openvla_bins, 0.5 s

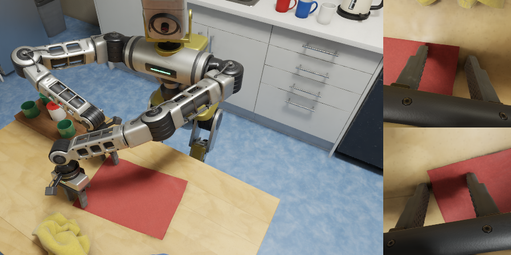R -305 118 1093, 6 71 71, 92 24 -32, 50. L -377 240 971, -2 81 59, -89 -29 37, 50. Base. Camera 1691, 1 -69 -72

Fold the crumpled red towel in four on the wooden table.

130 131 130 128 128 128 101 130 131 129 128 128 128 101 128 128 128
